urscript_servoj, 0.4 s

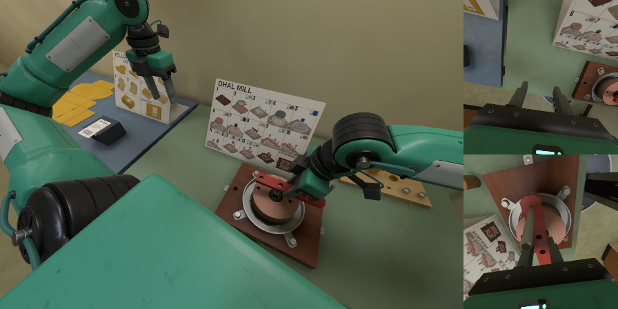R joints 100 24 -91 127 -82 73 5, 372 25 169, -3 25 -97, -99 -14 0, 29. L joints 136 88 -103 122 110 -116 48, 368 460 300, 0 0 -100, 17 -99 0, 53. Torso joints 561. Base. Camera 118 45 548, 54 36 -76, 56 -83 0
servoj([1.7471, 0.4163, -1.5799, 2.2154, -1.4316, 1.2703, 0.0900]) # right
rq_move(187) # right
servoj([2.3674, 1.5415, -1.7978, 2.1356, 1.9179, -2.0266, 0.8460]) # left
rq_move(131) # left
set_torso([0.561])
set_base([0.000, 0.000, 0.0000])

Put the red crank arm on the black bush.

servoj([1.7246, 0.4093, -1.6081, 2.2180, -1.4747, 1.2606, 0.0981]) # right
rq_move(254) # right
set_base([0.000, 0.000, 0.0004])
